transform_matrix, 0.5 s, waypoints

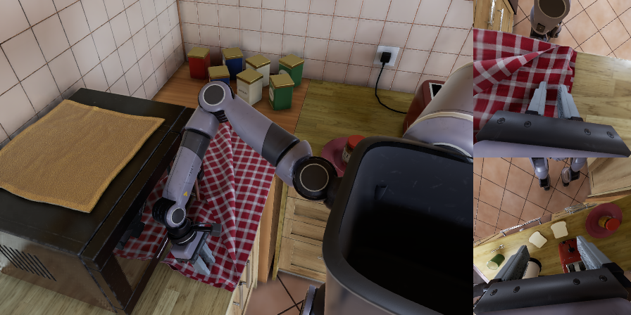R 374 -124 401, 0 0 -100, 0 100 0, 94. L -103 462 21, 3 -37 -93, -99 -11 1, 26. Camera -461 181 844, 64 33 -69, 44 -90 -2
right matrix: -1.000 0.000 0.000 0.374 0.000 1.000 0.000 -0.124 0.000 0.000 -1.000 0.401; gripper: 0.094
left matrix: 0.103 -0.994 0.035 -0.103 -0.924 -0.109 -0.367 0.462 0.368 0.006 -0.930 0.021; gripper: 0.026

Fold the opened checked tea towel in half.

right matrix: -1.000 0.000 -0.001 0.374 0.000 1.000 0.000 -0.124 0.001 0.000 -1.000 0.401
left matrix: 0.080 -0.996 0.024 -0.045 -0.948 -0.084 -0.306 0.462 0.307 0.002 -0.952 0.057; gripper: 0.032
